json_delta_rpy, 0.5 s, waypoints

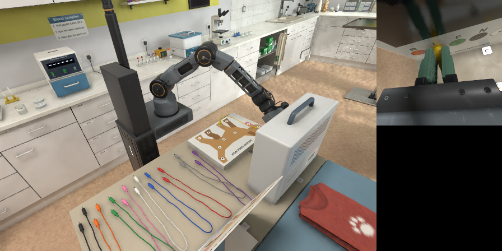R 319 -600 116, -9 -79 -61, -99 11 0, 12. Base. Camera -454 -889 699, 49 65 -58, 76 -64 -8

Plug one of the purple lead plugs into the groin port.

{"arm": {"position": {"x": 0.4, "y": -0.4, "z": 0.9}, "rotation": {"roll": 0.2, "pitch": -0.1, "yaw": 0.0}, "grip": 0.28}, "base": {"forward": 0.1, "left": 0.0, "turn_left": 0.0}}
